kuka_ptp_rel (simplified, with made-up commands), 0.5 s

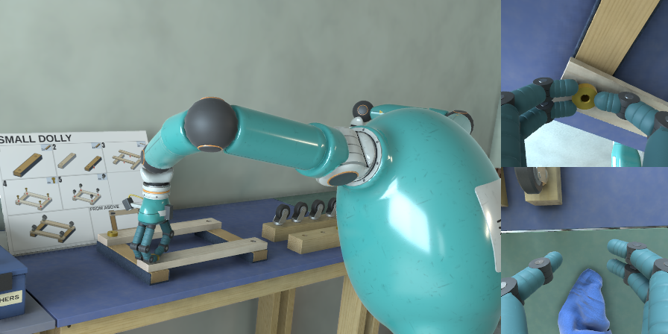R joints 14 97 12 107 -71 82 -148, 415 -412 134, 6 26 -96, 98 -18 1, 47, tips 0 -32 146, 12 32 147, -12 32 146. L joints 77 104 -71 115 -83 66 -47, 407 422 48, 0 -3 -100, 22 -98 3, 15, tips 0 18 129, 12 -14 131, -12 -15 131. Torso joints 406. Base. Camera -546 1329 535, 60 -78 -19, -78 -62 9

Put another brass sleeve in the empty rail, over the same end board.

R: GRIP(46.7)
L: PTP_REL {A1 -0.19, A2 -0.12, A3 -0.08, A4 -0.07, A5 -0.15, A6 -0.22, A7 0.01}
L: GRIP(21.8)
L: SET_thumb({thumb_x 0.0, thumb_y 21.6, thumb_z 9.1})
L: SET_index({index_x 0.0, index_y -22.2, index_z 12.8})
L: SET_middle({middle_x 0.0, middle_y -22.0, middle_z 11.6})
